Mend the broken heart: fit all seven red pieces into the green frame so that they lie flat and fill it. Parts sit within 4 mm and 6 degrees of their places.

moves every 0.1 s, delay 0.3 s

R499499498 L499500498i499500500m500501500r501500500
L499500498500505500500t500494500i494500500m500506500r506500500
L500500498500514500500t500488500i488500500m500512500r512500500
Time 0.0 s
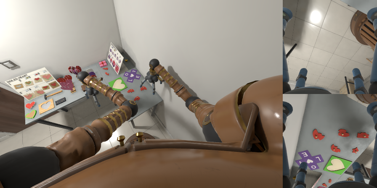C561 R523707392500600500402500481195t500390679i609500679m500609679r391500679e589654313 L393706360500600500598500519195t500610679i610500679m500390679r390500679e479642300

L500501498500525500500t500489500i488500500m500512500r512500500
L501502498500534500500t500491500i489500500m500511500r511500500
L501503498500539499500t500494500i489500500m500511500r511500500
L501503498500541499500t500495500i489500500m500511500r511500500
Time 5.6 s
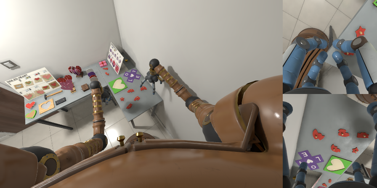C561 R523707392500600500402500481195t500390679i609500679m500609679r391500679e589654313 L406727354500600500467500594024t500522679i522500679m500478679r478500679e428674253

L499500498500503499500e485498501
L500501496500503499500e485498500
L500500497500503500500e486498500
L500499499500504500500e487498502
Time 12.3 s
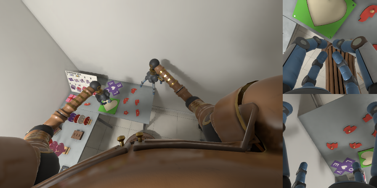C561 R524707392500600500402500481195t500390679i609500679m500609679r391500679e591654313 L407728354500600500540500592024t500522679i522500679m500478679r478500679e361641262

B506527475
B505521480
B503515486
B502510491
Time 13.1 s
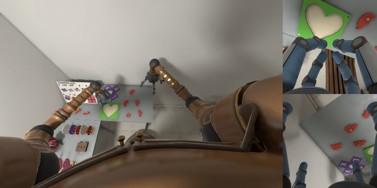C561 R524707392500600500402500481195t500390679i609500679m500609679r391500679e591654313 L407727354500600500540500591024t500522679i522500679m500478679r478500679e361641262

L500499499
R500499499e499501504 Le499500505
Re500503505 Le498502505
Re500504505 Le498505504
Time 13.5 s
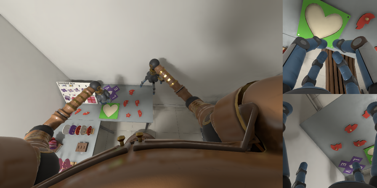C561 R523707392500600500402500481195t500390679i609500679m500609679r391500679e589654313 L406727354500600500540500592024t500522679i522500679m500478679r478500679e360641262

Re500505506 L501498499e499506503
Re500506506 Le499507504
Re500507507 Le498508504
Re500509507 Le498509504
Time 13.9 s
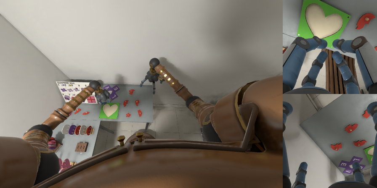C561 R524704392500600500402500481195t500390679i609500679m500609679r391500679e590653314 L407725354500600500540500591024t500522679i522500679m500478679r478500679e359640262

R500498499e500510508 Le497510504
Re500510509 Le497511505
Re500511509 Le497511505
Re500511509 Le497512505
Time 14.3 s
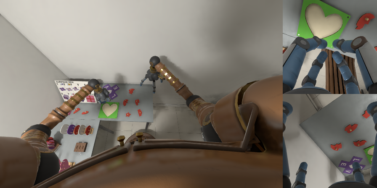C561 R523697392500600500402500481195t500390679i609500679m500609679r391500679e591651316 L407718354500600500540500592024t500522679i522500679m500478679r478500679e357638262

Re501512509 Le497513505
Re500512510 Le496513506
Re500512510 Le496513506
R501499499e500512510 Le497513506
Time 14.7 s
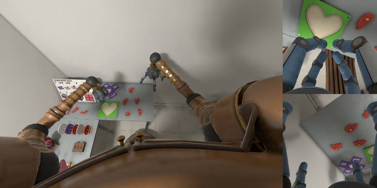C561 R523690392500600500402500481195t500390679i609500679m500609679r391500679e591650318 L407711354500600500540500591024t500522679i522500679m500478679r478500679e356636263

Re502509512 Le497513506
Re507505514 Le497513506
Re511501516 Le497513507
Re511500516 Le497513507
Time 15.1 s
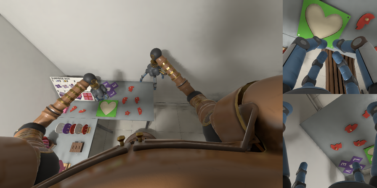C561 R523682392500600500402500481195t500390679i609500679m500609679r391500679e592647322 L407703354500600500540500591024t500522679i522500679m500478679r478500679e353634264

Re510500516 Le497513507
Re509501515 Le497513507
Re508501514 Le497513507
Re507501514 Le498513507
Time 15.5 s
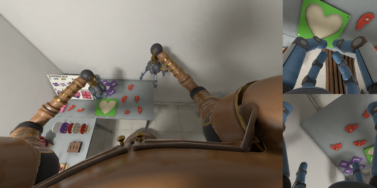C561 R523672392500600500402500481195t500390679i609500679m500609679r391500679e597638328 L407693354500600500540500592024t500522679i522500679m500478679r478500679e352629265

Re506501513 Le498513508
Re506501513 Le498512508
Re505501512 Le498512508
R501500499e504502511 Le498512508
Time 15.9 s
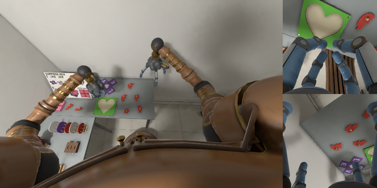C561 R523664392500600500402500481195t500390679i609500679m500609679r391500679e601631333 L407685354500600500540500591024t500522679i522500679m500478679r478500679e350628267

Re504502511 Le498512508
Re503502511 Le498512508
Re502503510 Le498512508
Re502503510 Le498511508
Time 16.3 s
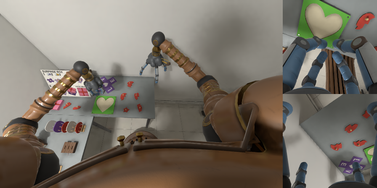C561 R523655392500600500402500481195t500390679i609500679m500609679r391500679e604624338 L407676354500600500540500591024t500522679i522500679m500478679r478500679e349624269

Re502502509 L500500499e498509508
R500500499e501501507 Le499507507
Re500500505 Le500506506
Re500501504 Le500505505
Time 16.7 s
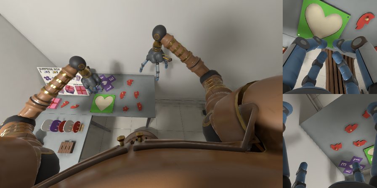C561 R523646392500600500402500481195t500390679i609500679m500609679r391500679e605615341 L407666354500600500540500591024t500522679i522500679m500478679r478500679e347620271

hold
Re499500503 Le500504504
hold
hold
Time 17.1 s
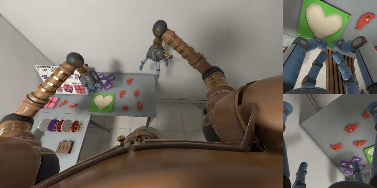C561 R523642392500600500402500481195t500390679i609500679m500609679r391500679e606612343 L407663354500600500540500592024t500522679i522500679m500478679r478500679e347618272

hold
hold
hold
R512500499e512492498 L514504497500493500500e499493510
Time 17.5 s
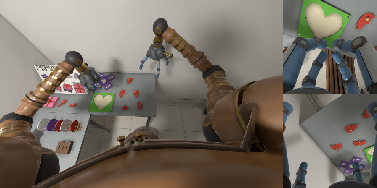C561 R523641392500600500402500481195t500390679i609500679m500609679r391500679e606611343 L407662354500600500540500591024t500522679i522500679m500478679r478500679e347618273

R526500500e527482493 L529507495500486500500e498484518
R541499500e542470487 L541509494500482500500e499477524
R551499500e550459480 L547511493500479500500e502474530
R556500500e551453476 L549513493500478500500e510486531
R555500499e545454474 L548515493500477499500e520508527
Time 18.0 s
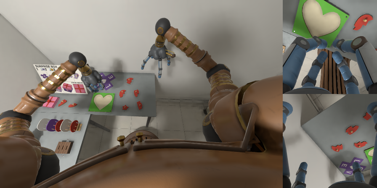C561 R533641392500600500402500480195t500390679i609500679m500609679r391500679e618603340 L418664353500600500523500597024t500522679i522500679m500478679r478500679e346611279

R546499499e532470477 L546517493500477499500
R534498499 L545518493500477499500e526517523
R517499499 L545519493501478500500e525508526
R505499499 L545519493501478500500e529515522
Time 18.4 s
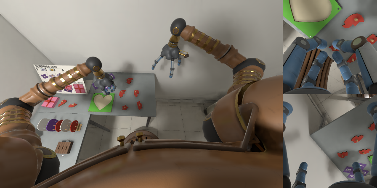C561 R554641393500600500402500481195t500390679i609500679m500609679r391500679e637585329 L435670350500600500493500600024t500522679i522500679m500478679r478500679e353612291

L544519493500477499500e534525517
R499499499 L544519492500477499500
L545519492501477500500
L545520492501477500500
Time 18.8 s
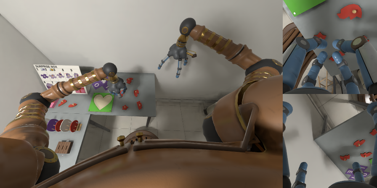C561 R561641393500600500402500481195t500390679i609500679m500609679r391500679e639585325 L456679348499600500459500591024t500522679i522500679m500478679r478500679e366619301

L544522492500478499500
L541522493501478499500
L537520494501480500500
L532518494501483500500
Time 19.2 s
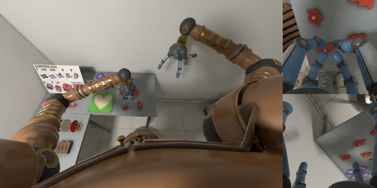C561 R561641393500600500402500481195t500390679i609500679m500609679r391500679e639585326 L476688345499600499430500571024t500522679i522500679m500478679r478500679e383632305

L525514495501488499500
L517510496501492499500
L508505498
hold
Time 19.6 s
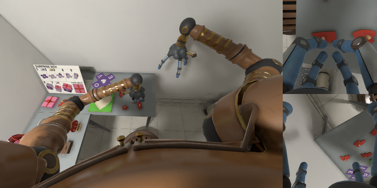C561 R560641393500600500402500481195t500390679i609500679m500609679r391500679e639585326 L492696343499600499412500548024t500522679i522500679m500478679r478500679e397640305

L499499499
hold
hold
hold
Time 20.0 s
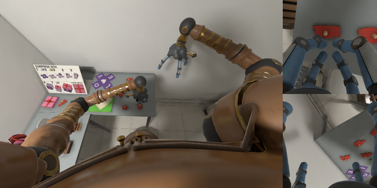C561 R560641393500600500402500481195t500390679i609500679m500609679r391500679e639585326 L495699342500600500410500544024t500522679i522500679m500478679r478500679e399641305

R499498498
R498498497 L498500498
hold
L499499499
hold
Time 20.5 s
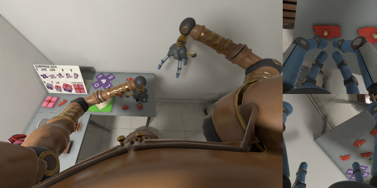C561 R560640392500600500402500481195t500390679i609500679m500609679r391500679e639585326 L495699342500600500410500544024t500522679i522500679m500478679r478500679e399641305

hold
L496511493
L493524487
L494530488
L496529492
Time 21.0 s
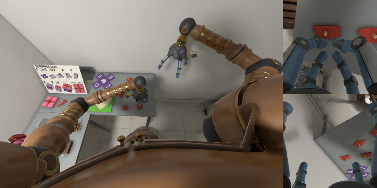C561 R560641392500600500402500481195t500390679i609500679m500609679r391500679e639585326 L494701341500600500410500544024t500522679i522500679m500478679r478500679e398642303

L498524496
L499518498
L500509499
hold
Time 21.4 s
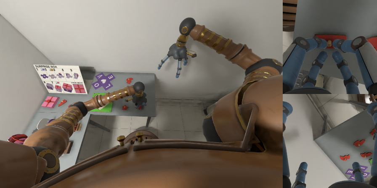C561 R560640392500600500402500481195t500390679i609500679m500609679r391500679e639585326 L493712338500600500410500544024t500522679i522500679m500478679r478500679e397646298

hold
Lt500497500i497500500m500503500r502500500
Lt500494500i495500500m500505500r505500500
Lm500505500
Lt500494500i495500500m500506500r505500500
